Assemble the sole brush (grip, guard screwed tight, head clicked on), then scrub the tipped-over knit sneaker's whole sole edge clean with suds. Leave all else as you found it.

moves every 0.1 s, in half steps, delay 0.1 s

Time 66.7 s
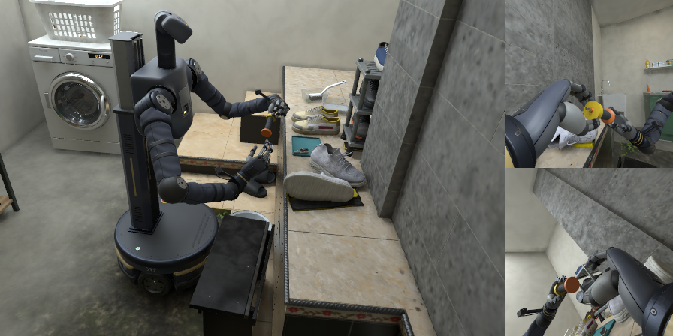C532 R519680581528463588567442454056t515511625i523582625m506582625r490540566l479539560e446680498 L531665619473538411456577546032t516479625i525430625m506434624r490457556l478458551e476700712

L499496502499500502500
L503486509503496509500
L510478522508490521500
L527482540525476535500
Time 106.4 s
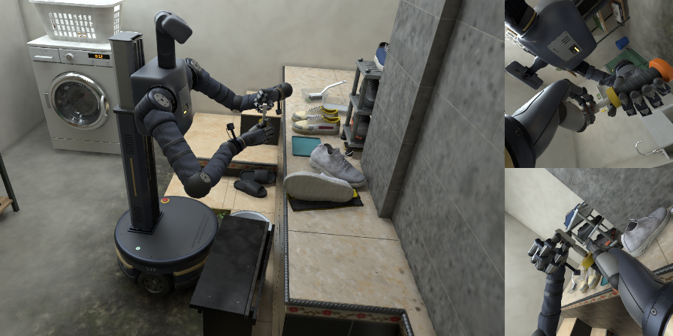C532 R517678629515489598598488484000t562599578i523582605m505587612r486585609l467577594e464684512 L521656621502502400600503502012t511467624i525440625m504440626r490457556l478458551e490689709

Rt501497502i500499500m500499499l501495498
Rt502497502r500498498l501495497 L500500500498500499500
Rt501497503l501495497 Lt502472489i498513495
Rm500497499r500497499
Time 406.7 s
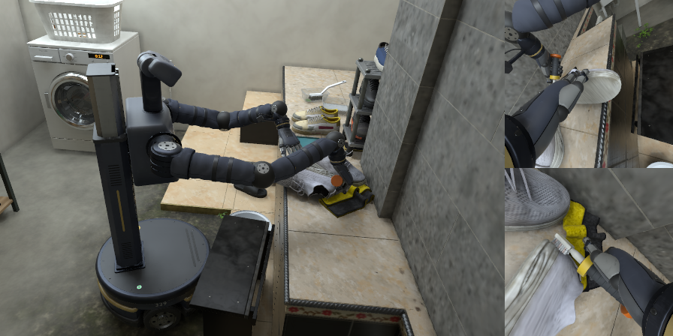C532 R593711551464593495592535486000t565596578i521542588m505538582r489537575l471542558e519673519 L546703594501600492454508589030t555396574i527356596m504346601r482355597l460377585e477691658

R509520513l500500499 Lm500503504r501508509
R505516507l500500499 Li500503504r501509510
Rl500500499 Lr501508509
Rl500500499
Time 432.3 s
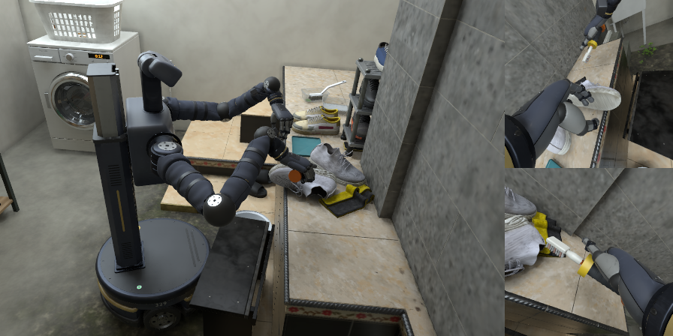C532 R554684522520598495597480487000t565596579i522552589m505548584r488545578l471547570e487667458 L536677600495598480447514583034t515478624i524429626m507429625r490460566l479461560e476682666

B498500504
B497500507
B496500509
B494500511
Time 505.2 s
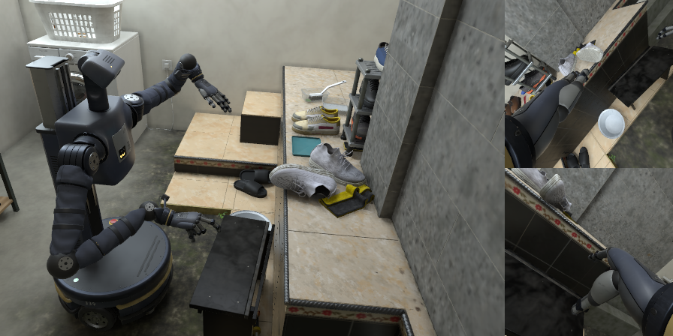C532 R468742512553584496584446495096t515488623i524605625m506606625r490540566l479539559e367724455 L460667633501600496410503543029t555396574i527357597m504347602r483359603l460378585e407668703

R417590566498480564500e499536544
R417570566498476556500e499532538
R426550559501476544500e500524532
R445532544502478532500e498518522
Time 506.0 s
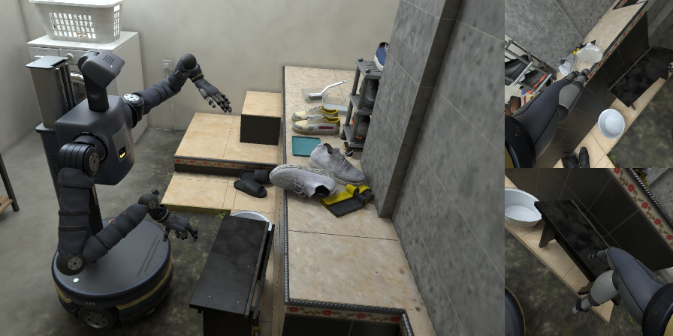C532 R442764531500600500598500517096t515488623i524605625m506606625r490540566l479539559e366735468 L460667633501600495410503543029t555396574i527357597m504347602r483358601l460378585e407667703

hold
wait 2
R500498500
R498498502
hold
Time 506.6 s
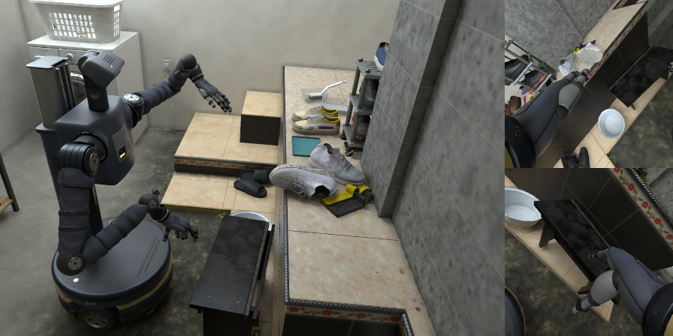C532 R442763531500600500599500517096t515488623i524605625m506606625r490540566l479539559e366735468 L460667633501600495410503543029t555396574i527357597m504347602r483358601l460378585e407667703

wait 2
Rt504502501i500503499 Lr500501500
Rt530521502i501512495m500507499r500499504l500500501 Lr499497496
Rt555551491i502522488m500518496r499505527l500499511
Rt554578471i503534475m499532488r495542552l493519539
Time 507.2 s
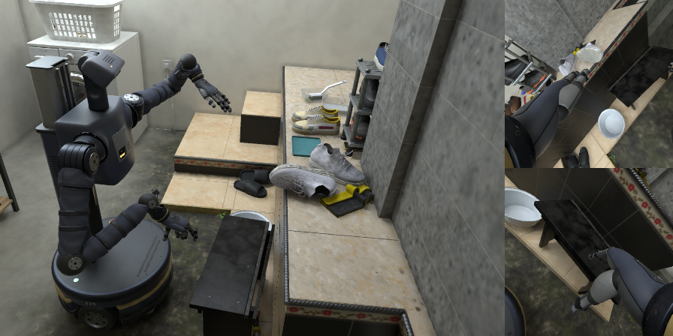C532 R442763531500600500599500517096t524492625i524609623m506608625r490539567l479539559e366735468 L460667633501600495410503543029t555396574i527357597m504347602r483360603l460378585e407667703

Rt520588454i502525481m498537480r490594534l483561539
Rt486570459m498522487r492597502l478580513
Ri500504495m499511491r498563478l487561490 Lr500497496
Rt485515491m500506494l497528483
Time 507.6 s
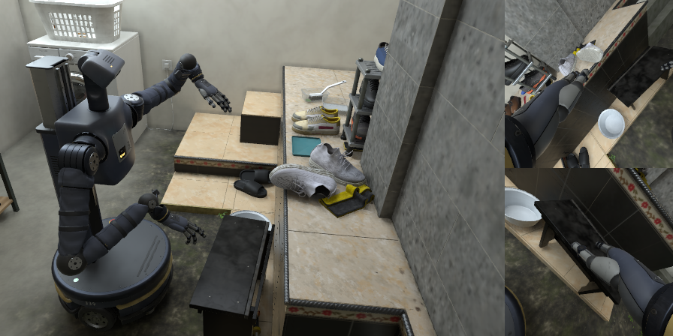C532 R442763531500600500599500517040t573589582i526640602m505648608r481623615l463593604e366735468 L460667633501600495410503543029t555396574i527357597m504347602r482358601l460378585e407667703

Rt493504499i500503496r501506494l501509492
Rl500504495
R500502502502496500500l500502498
R499506508502490500500
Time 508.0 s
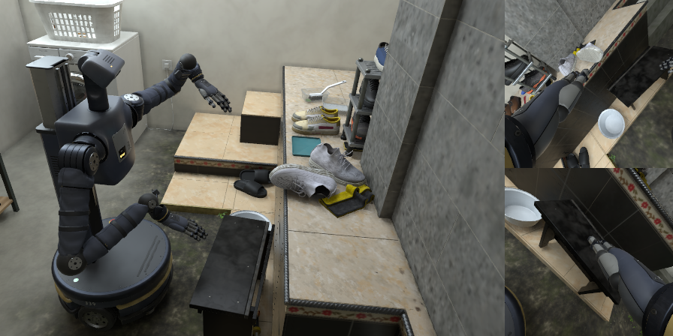C532 R442763531500600500599500517029t556604574i526643598m504653602r482644598l460622586e366735468 L460667633501600495410503543029t555396574i527357597m504347602r483358601l460378585e407667703

R497512514502486498500
R494518522504480498500t501499500e501490486
R492524526506476498500e504484478
R490526529510472497500t499500500e504482476
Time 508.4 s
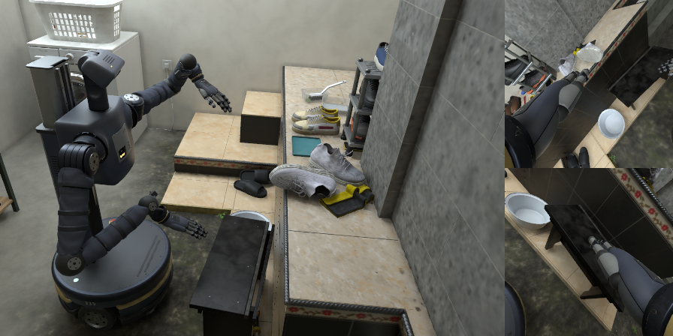C532 R441766535501600502596499528029t556604574i526643597m504653602r482645598l460623585e366734466 L460667633501600495410503543029t555396574i527357597m504347602r483358601l460378585e407667703

R484530529512468497500t500501500e502478472
R480532529512466497500e502476470
R476534526514468495500e502472470
R472536522519468493500e500468466
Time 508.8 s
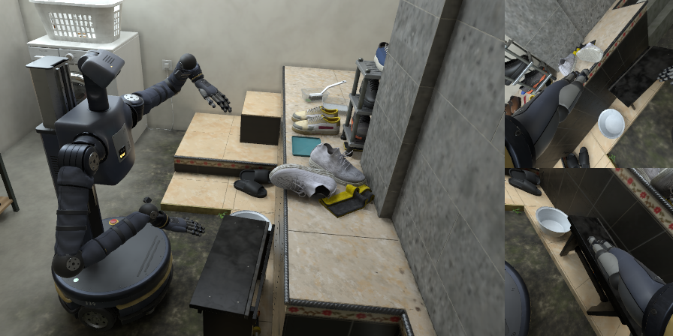C532 R438772541502600509587494549029t556604574i526643597m505653602r482645598l460623585e367729460 L460667633501600495410503543029t555396574i527357597m504347602r483358601l460378585e407668703

R469534516521470493500e500466464
R470532506522474494500e500464464
R470530494523480494500e500460466
R473526482523486492500
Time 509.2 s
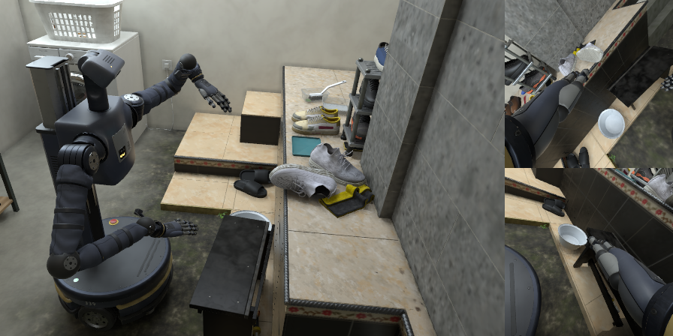C532 R432780545503597524573482565029t556604574i526643597m505653602r482645598l460623585e368722453 L460667633501600495410503543029t555396574i527357597m504347602r483358601l460378585e407668703

R478522470521492487500
R485518459519498485500
R489514449517502485500
R494510439515508485500e498458474
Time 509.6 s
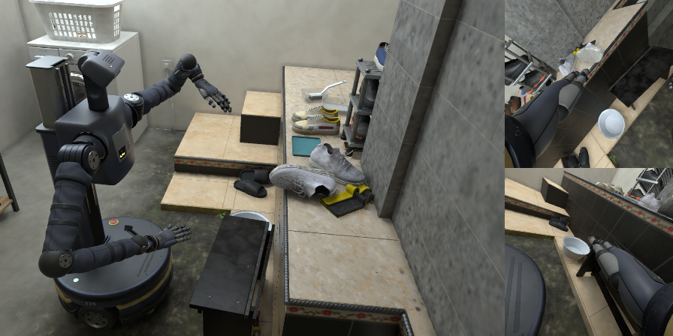C532 R427784540509592539566465566029t556604574i526643597m505653602r482645598l460623585e367713446 L460667633501600495410503543029t555396574i527357597m504347602r483358601l460378585e407667703

R501506430511512483500e496460476
R505504422507514480500e496462478
R506500420503516480500e495464482
R505498422501518480500e495468486
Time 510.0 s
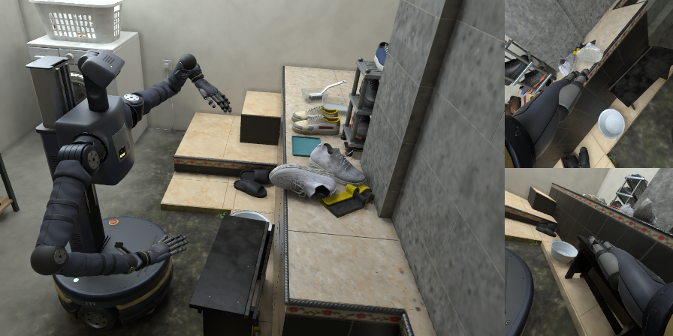C532 R427786525524586546566451557029t556604574i526643597m505653602r482645598l460623585e367704440 L459667633501600495410503543029t555396574i527357597m504347602r483358601l460378585e407668703

R505496424499516482500e495470488
R503494430497514484500e495474490
R502492438495514486500e495478492
R503494450495512488500e496484494
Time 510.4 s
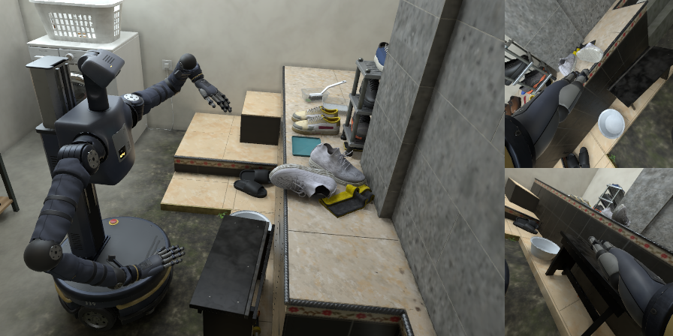C532 R429785508541581542565442549029t556604574i526643597m505653602r482645598l460623585e365697438 L460667633501600495410503543029t555396574i527357597m504347602r483358601l460378585e407667703

R502496464497508492500e498490496
R502496478498504496500e500494498
hold
hold
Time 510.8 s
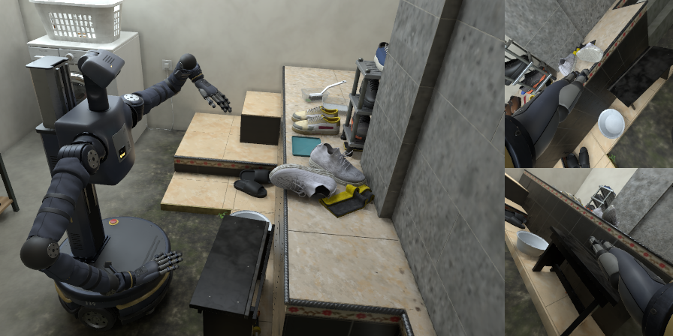C532 R430783499549579537564439547029t556604574i526643597m505653602r482645598l460623585e365694436 L460667633501600495410503543029t555396574i527357597m504347602r483358601l460378585e407667703

hold
Lr500501500
Lr500497496
R500502500 L500502500
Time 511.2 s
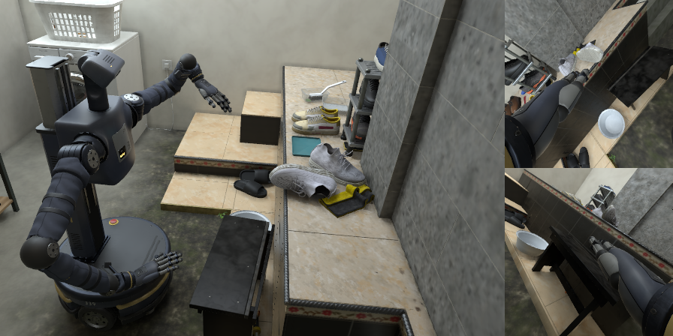C532 R430783499549579537564439547029t556604574i526643597m505653602r482645598l460623585e365694436 L460667633501600495410503543029t555396574i527357597m504347602r483360603l460378585e407667703

R500510500e500510500 L500510500e500510500
R500518500e500518500 L500518500e502520500
R500524500e500526500 L500524500e502526498
R500530500e500532500 L500530500e502532500
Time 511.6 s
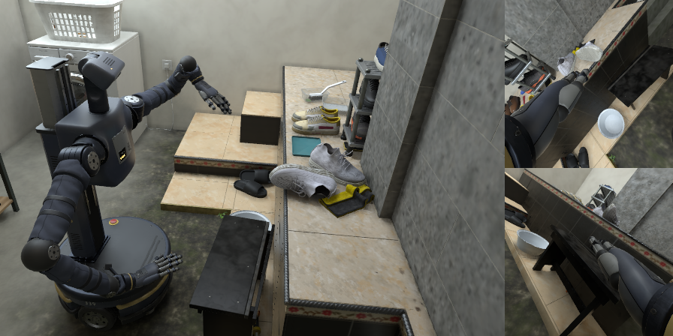C532 R430786499549579537564439547029t556604574i526643597m505653602r482645598l460623585e365697436 L460670633501600495410503543029t555396574i527357597m504347602r483358601l460378585e407670703

R500538500e500538500 L500538500e500538500
R500544500e500544502 L500544500e496540502
R500548500e502548502 L500548500e492540503
R500548500e502548502 L500548500e494542504
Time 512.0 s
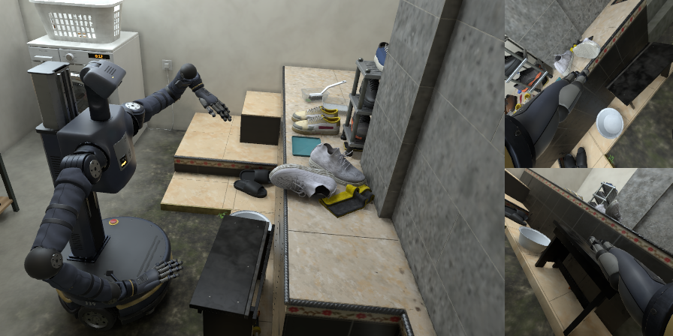C532 R430795499549579537564439547029t556604574i526643597m505653602r482645598l460623585e365705437 L460679633501600495410503543029t555396574i527357597m504347602r483358601l460378585e406677703

R500542500e500544500 L500542500e498542500
R500542500e500542500 L500542500e500544500
R500542500e500542500 L498542500e500542500
R500542500e500542500 L500542500e500542500
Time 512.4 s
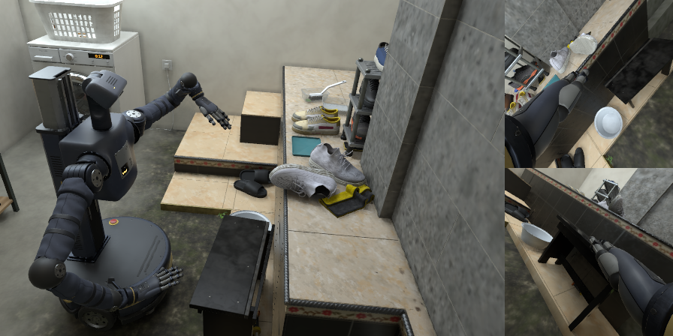C532 R430805499549579537564439547029t556604574i526643597m505653602r482645598l460623585e365715437 L460689633501600495410503543029t555396574i527357597m504347602r483358601l460378585e405687704

R500542500e500542500 L500542500e500542500
R500540500e500540500 L500540500e502542498
R500538500e500538500 L500538500e502540498
R500536500e500538500 L500536500e502538500
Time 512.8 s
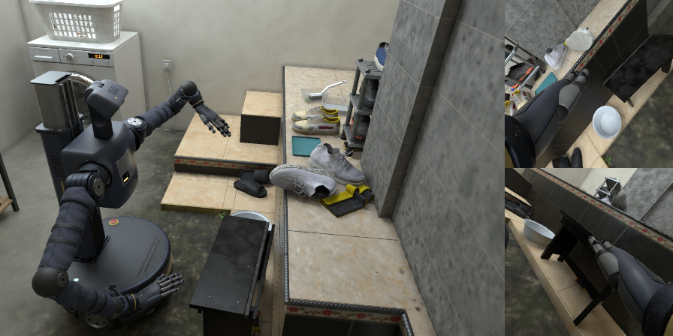C532 R430814499549579537564439547029t556604574i526643597m505653602r482645598l460623585e365724437 L460698633501600495410503543029t555396574i527357597m504347602r483358601l460378585e405696704

R500540500e500540500 L500540500e498538500
R500542500e500542500 L500542500e498540500
R500540500e500540500 L500540500e502542500
R500538500e500538500 L500538500r500501500e502540500
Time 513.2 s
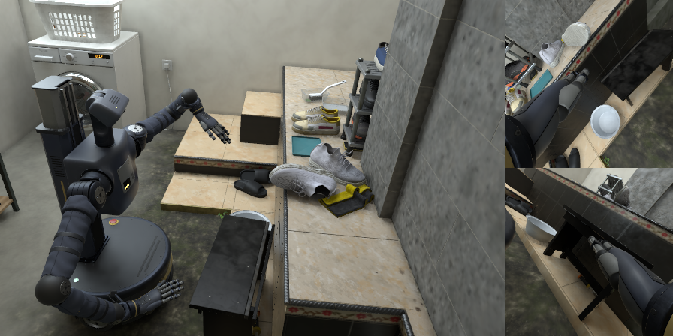C532 R430823499549579537564439547029t556604574i526643597m505653602r482645598l460623585e365733437 L460707633501600495410503543029t555396574i527357597m504347602r483358601l460378585e405704704

R500538500e500538500 L500538500r499497496e500538500
R500538500e500538500 L500538500e500538500
R500538500e500538500 L500538500e500538500
R500536500e500538500 L500538500e500538500
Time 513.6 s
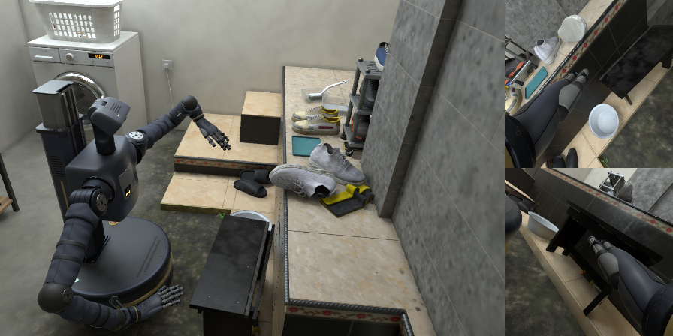C532 R430831499549579537564439547029t556604574i526643597m505653602r482645598l460623585e365741437 L460715633501600495410503543029t555396574i527357597m504347602r482358602l460378585e405713704

R500536500e500538500 L498536500r500497496e502538500
R500540500e500540500 L498538500e500538500
R498542500e500542500 L500542500e498540500
R498542500e500542500 L500542500e500542500
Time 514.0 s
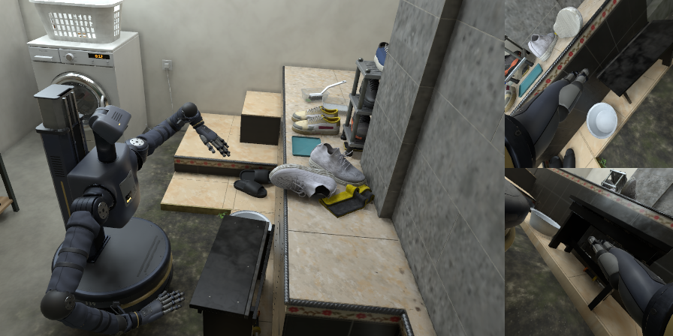C532 R430840499549579537564439547029t556604574i526643597m505653602r482645598l460623585e365750437 L459724633501600495410503543029t555396574i527357597m504347602r483358601l460378585e405721704

R500540500e500540500 L500540500e502542500
R502538500e500540500 L500540500e502540500
R500540500e500542500 L500540500e500540500
R500540500e500542500 L500540500e502542500
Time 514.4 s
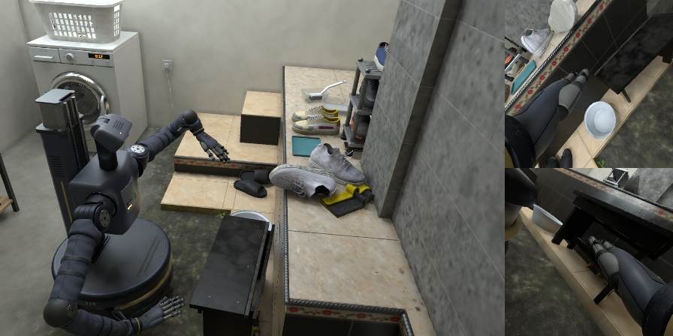C532 R430849499549579537564439547029t556604574i526643597m505653602r482645598l460623585e365759437 L459733633501600495410503543029t555396574i527357597m504347602r483358601l460378585e405731704

R500542500e500542500 L500540500e502542500
R500542498e500542500 L500542500e500542500
R500542500e500542500 L500542500e500542500
R500538500e500540500 L500540500e502542498
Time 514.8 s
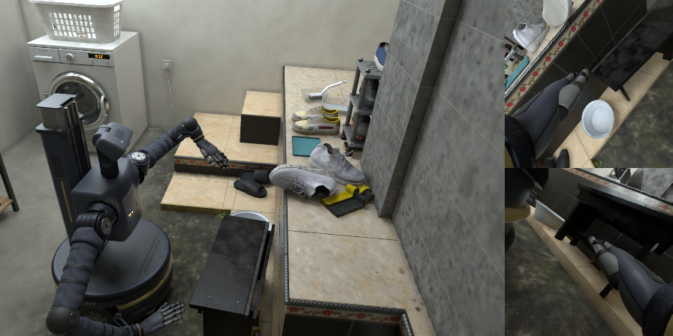C532 R430858499549579537564439547029t556604574i526643597m505653602r482645598l460623585e365768437 L459742633501600495410503543029t555396574i527357597m504347602r483358601l460378585e405740704

R500532500e500534498 L500532500e506540496
R500524500e498528496 L500524500e510534497
R500516500 L500516500e504522496
R500510500 L500508500e502510500
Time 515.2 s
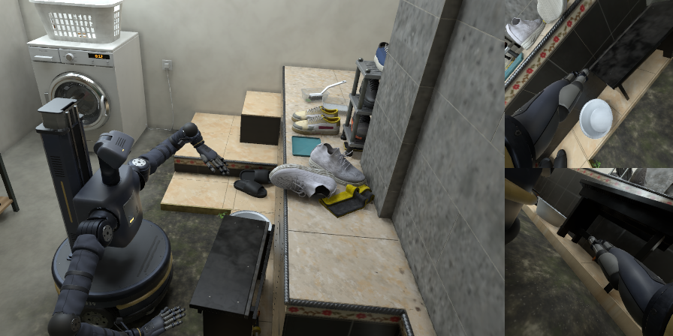C532 R430865499549579537564439547029t556604574i526643597m505653602r482645598l460623585e365775436 L459749633501600495410503543029t555396574i527357597m504347602r483358601l460378585e407748703

R500504500 L500504500
hold
hold
hold
R506504502500502498500
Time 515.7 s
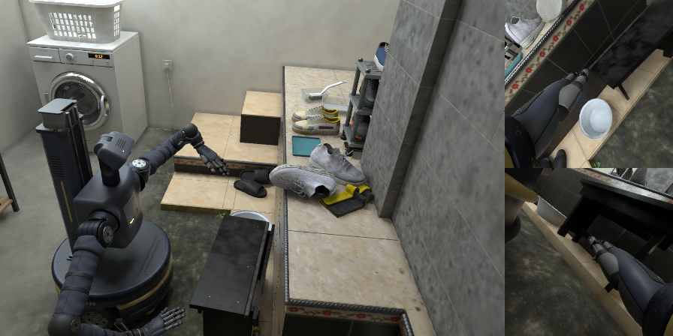C532 R430865499549579537564439547029t556604574i526643597m505653602r482645598l460623585e365776436 L459749633501600495410503543029t555396574i527357597m504347602r483358601l460378585e407749703

R516506505500504498500
R530512508500508498500
R541516511500510498500
R547518515502510498500
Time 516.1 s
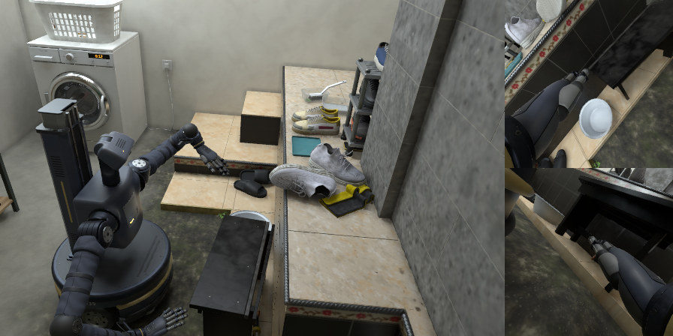C532 R434867500551578535565438545029t556604574i526643597m505653602r482645598l460623585e366779437 L459749633501600495410503543029t555396574i527357597m504347602r483358601l460378585e407749703

R551518514500512498500
R551518514500512498500
R549518513500512498500
R551518514500512496500
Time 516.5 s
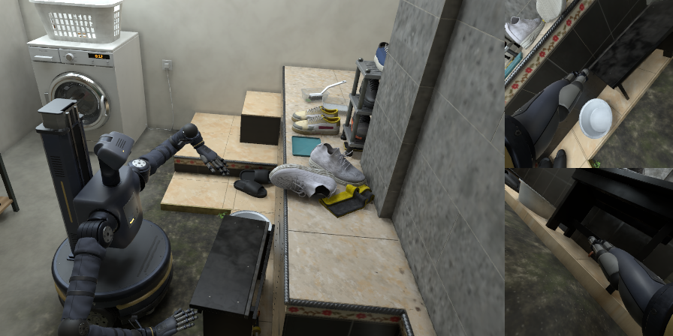C532 R445871503555578531567437538029t556604574i526643597m505653602r482645598l460623585e369788441 L459749633501600495410503543029t555396574i527357597m504347602r483358601l460378585e407749703

R549518515500512496500
R551518516500512498500e522536528
R551518514500512498500
R551518514502512496500
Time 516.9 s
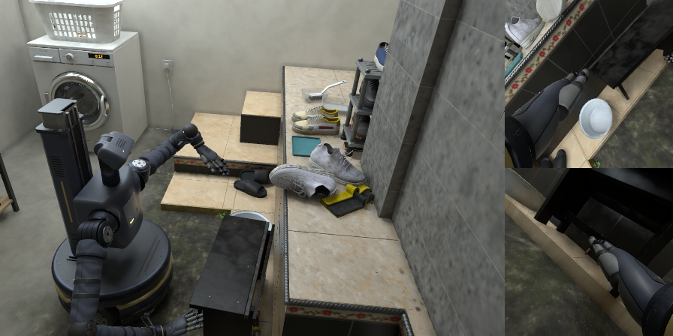C532 R456875506559576527569435532029t556604574i526643597m505653602r482645598l460623585e372796447 L459749633501600495410503543029t555396574i527357597m504347602r483358601l460378585e407749703

R549520513502512498500
R549518513500512498500
R545516513500510498500
R533512510500508498500
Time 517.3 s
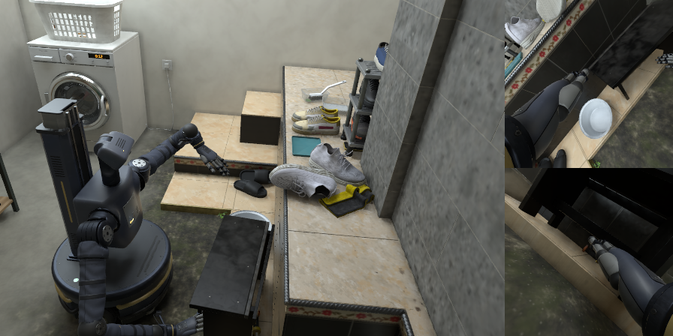C532 R467879509563575522570434525029t556604574i526643597m505653602r482645598l460623585e377804454 L459749633501600495410503543029t555396574i527357597m504347602r483358601l460378585e406749703

R522506506
R510502503
hold
hold
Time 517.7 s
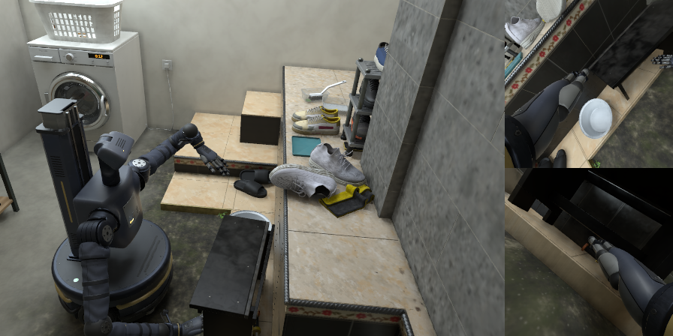C532 R473880511564574520571433522029t556604574i526643597m505653602r482645598l460623585e379808458 L459749633501600495410503543029t555396574i527357597m504347602r483358601l460378585e406749703

R506500500500502500500
R514502503
R526502506500504500500
R535500508
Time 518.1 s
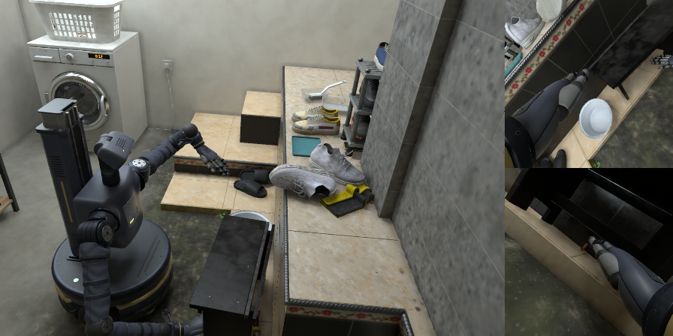C532 R475881511564574519571433522029t556604574i526643597m505653602r482645598l460623585e380809459 L459749633501600495410503543029t555396574i527357597m504347602r483358601l460378585e406749703

R541500511500504500500
R545500509500506500500e529510522
R545502509500506500500e531510522
R545502509500506500500
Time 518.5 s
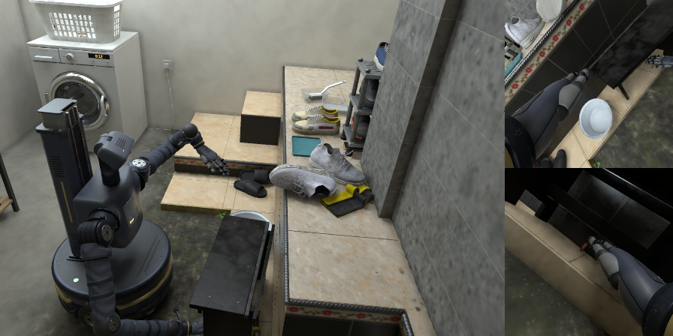C532 R484881513565574517572433519029t556604574i526643597m505653602r482645598l460623585e385811464 L459749633501600495410503543029t555396574i527357597m504347602r483358601l460378585e406749703

R543500509 Lr500501500
R543500509500504500500 Lr500497496
R541500509500504500500
R539500509500504500500
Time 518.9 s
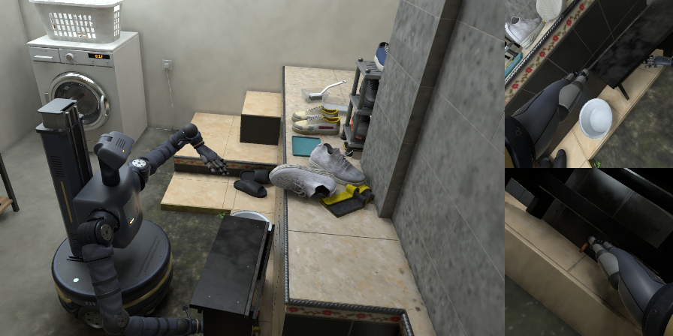C532 R494881515565574515572433516029t556604574i526643597m505653602r482645598l460623585e391813469 L459749633501600495410503543029t555396574i527357597m504347602r483359603l460378585e407749703

R536500506
R534500506
R534500506
R532500506
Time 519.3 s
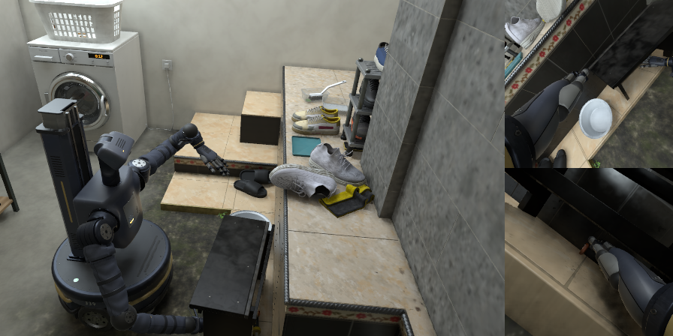C532 R502881517565574514573433515029t556604574i526643597m505653602r482645598l460623585e396814474 L459749633501600495410503543029t555396574i527357597m504347602r483358601l460378585e407749703

R532500506
R532500504
R534500506
R534500504
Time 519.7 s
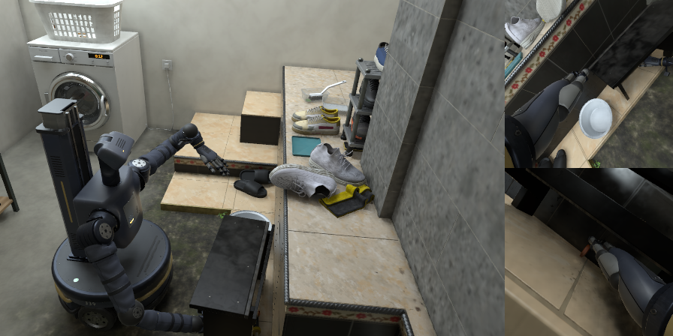C532 R509881518565574514573433515029t556604574i526643597m505653602r482645598l460623585e402814479 L459749633501600495410503543029t555396574i527357597m504347602r483358601l460378585e407749703

R532500506
R532500506
R532500506
R530500504
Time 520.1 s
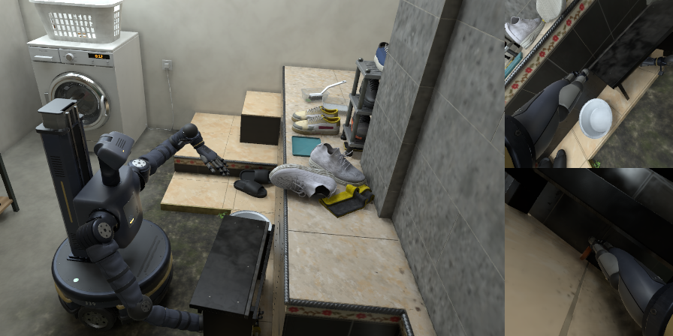C532 R516881520565574514573433515029t556604574i526643597m505653602r482645598l460623585e409813485 L459749633501600495410503543029t555396574i527357597m504347602r483358601l460378585e406749703

R522500504
R514500503
hold
hold
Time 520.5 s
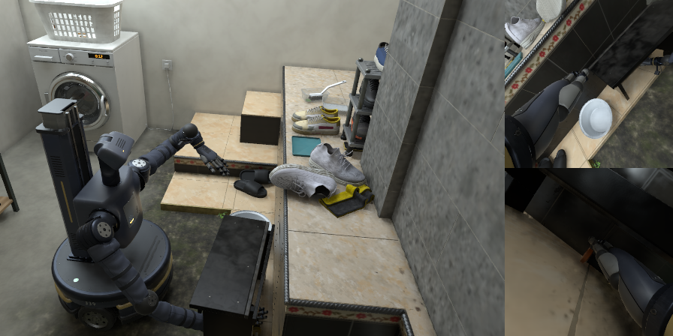C532 R520881520565574514573433515029t556604574i526643597m505653602r482645598l460623585e414811490 L460749633501600495410503543029t555396574i527357597m504347602r483358601l460378585e406749703

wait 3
Lr500501500
Lr499497496
hold
hold
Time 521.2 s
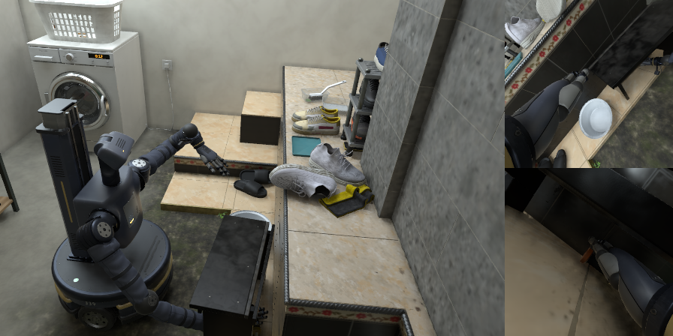C532 R520881520565574514573433515029t556604574i526643597m505653602r482645598l460623585e414811490 L460749633501600495410503543029t555396574i527357597m504347602r483359603l460378585e406749703

Ri500497503m500499500
Rt501499501i499482512m500490508r501496504 Lr500497496
Rt506496502i498458515m500466517r502479514l502491507
Rt507493504i497451505m500446512r503457514l505472513
Rt504496503i498460495m500447500r503445504l507456508
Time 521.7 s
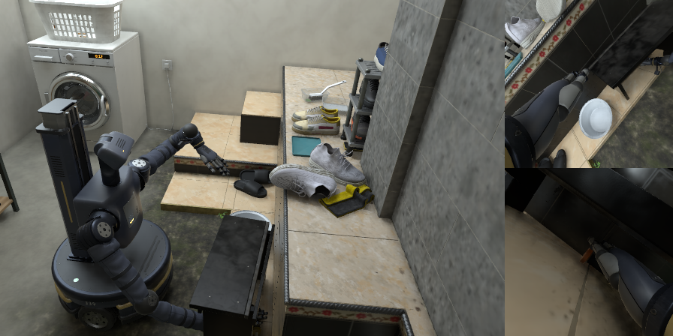C532 R520881520565574514573433515013t557603575i525622610m505640612r483638604l460621587e414811490 L459749633501600495410503543029t555396574i527357597m504347602r483358601l460378585e406749703

Rt504496502i499479493m500470495r502458495l505462498
Rt504498500i500491497m500488497l503475493
Rt502498500m500494497r501492497l501489495
Rt501498502i500498500
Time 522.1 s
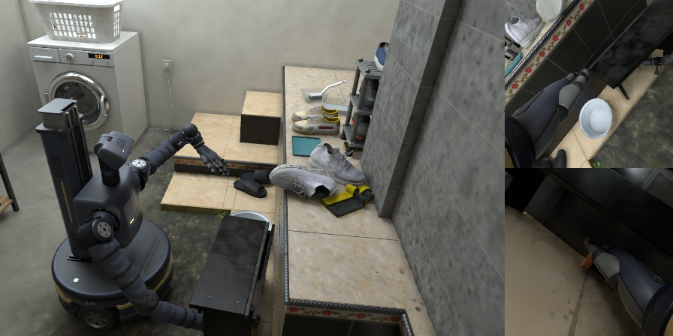C532 R520881520565574514573433515000t563598578i523582605m505588614r486581607l467573593e414811490 L459749633501600495410503543029t555396574i527357597m504347602r483358601l460378585e406749703

R500502500t501499501
Rt501498502l500499500
hold
hold
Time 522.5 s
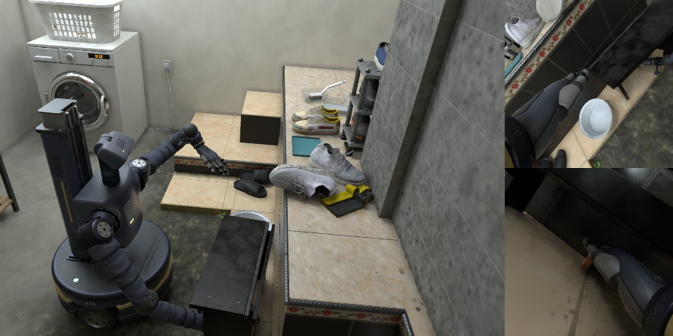C532 R520881520565574514573433515000t565596579i523580605m505584611r487578606l468569591e414811490 L459749633501600495410503543029t555396574i527357597m504347602r483358601l460378585e406749703

R500498500t499499501
R500494500t499500500i499489494m500487494r501489493
Ri499487493m500485492r501487492
Ri499488492m500486492r500487492
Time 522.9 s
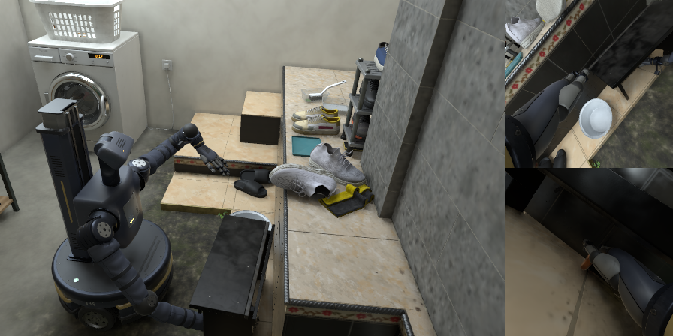C532 R520881520565574514573433515000t564595580i523574602m505576607r488572602l468569591e414811489 L459749633501600495410503543029t555396574i527357597m504347602r483358601l460378585e406749703

Rt500501500i500502502m500489490r500489491
Rm500490490r500490490
Rm500491489r500496496
Rm500493489r500503503
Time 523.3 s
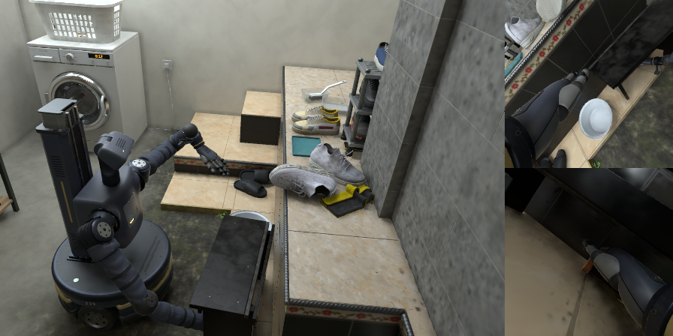C532 R520881520565574514573433515000t565595580i522572602m505561595r488557591l468569591e414811489 L460749633501600495410503543029t555396574i527357597m504347602r483358601l460378585e406749703

Ri500497498m501499499r500499499l501495496
Ri500495497m500499498r500498498
Ri500495497m500499498l501495497
Ri500495497m500498497r500498497l501496498
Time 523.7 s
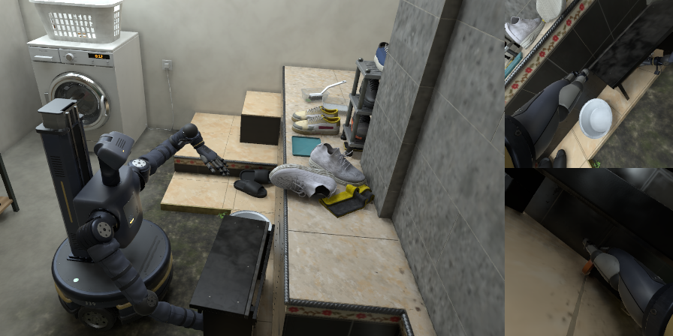C532 R520881520565574514573433515000t565595580i522571601m505558590r487557590l469564587e414811489 L459749633501600495410503543029t555396574i527357597m504347602r483358601l460378585e406749703

Ri500495497m500499498r500498497l500497498
Rm500499498
Rm500499498r500499498l500499499
Rm500499498r500499498
